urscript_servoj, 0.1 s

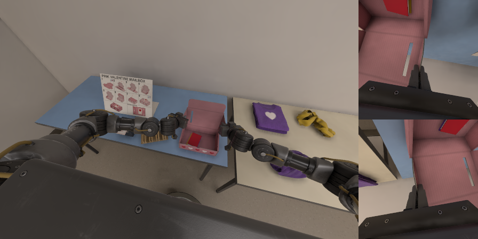R joints 51 39 -88 110 5 -58 76, 592 -147 184, 80 21 -56, -24 97 2, 2. L joints 52 32 -90 107 7 -62 76, 594 98 185, 80 -22 -56, 25 97 -3, 2. Torso joints 825. Base. Camera 123 17 773, 60 14 -79, 23 -97 0
servoj([0.8829, 0.6755, -1.5374, 1.9117, 0.0933, -1.0180, 1.3321]) # right
rq_move(250) # right
servoj([0.9014, 0.5588, -1.5675, 1.8677, 0.1231, -1.0844, 1.3257]) # left
rq_move(250) # left
set_torso([0.825])
set_base([0.000, 0.000, 0.0000])

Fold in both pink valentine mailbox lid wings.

servoj([0.9071, 0.5776, -1.6362, 1.8950, 0.3324, -1.2375, 1.2691]) # right
rq_move(255) # right
servoj([0.9474, 0.4596, -1.6802, 1.8376, 0.3114, -1.2970, 1.3213]) # left
rq_move(255) # left
